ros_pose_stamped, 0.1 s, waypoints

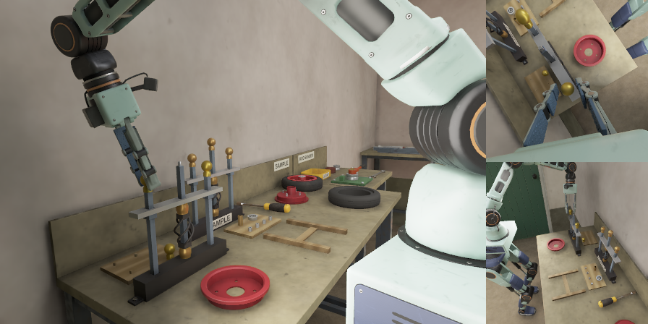R 534 183 249, -4 -34 -94, -99 10 0, 41. Base. Camera -63 459 369, 73 -67 -15, -68 -74 -3
pose: {position: {x: 0.5338, y: 0.1830, z: 0.2494}, orientation: {x: 0.660, y: -0.732, z: 0.114, w: 0.129}}
gripper: {position: 0.0411}
base: {forward: 0.0000, left: 0.0000, turn_left: 0.000}

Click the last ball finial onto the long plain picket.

pose: {position: {x: 0.5337, y: 0.1835, z: 0.2509}, orientation: {x: 0.658, y: -0.733, z: 0.113, w: 0.133}}
gripper: {position: 0.0442}
base: {forward: -0.0002, left: 0.0002, turn_left: 0.000}
